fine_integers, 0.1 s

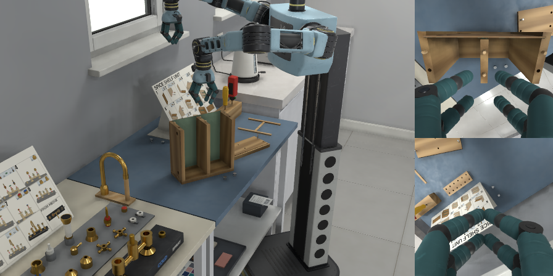R 476 -330 1325, 0 0 -100, 99 16 0, 0, tips 19 -6 130, 19 7 131, -19 7 131, -19 -7 131. L 438 -8 1156, 0 0 -100, -99 -17 0, 25, tips 19 21 131, 19 -21 131, -19 -21 131, -19 21 131. Base. Camera 1009 1743 1869, -29 -86 -43, -95 32 0
47550,-32971,132501,-20308,-23966,-14,0,1859,-560,13015,1857,732,13051,-1857,657,13064,-1857,-666,13069,43820,-766,115574,-23971,20291,41,2541,1858,2076,13100,1857,-2084,13113,-1857,-2108,13100,-1857,2114,13107,0,0,0

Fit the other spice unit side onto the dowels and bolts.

46019,-31997,130410,-21200,-23162,-15,1549,1859,-2510,13515,1857,2482,13449,-1857,2407,13464,-1857,-2416,13469,43790,-748,115604,-23972,20290,37,2552,1858,2148,13056,1857,-2144,13060,-1857,-2140,13106,-1857,2143,13106,12,4,2
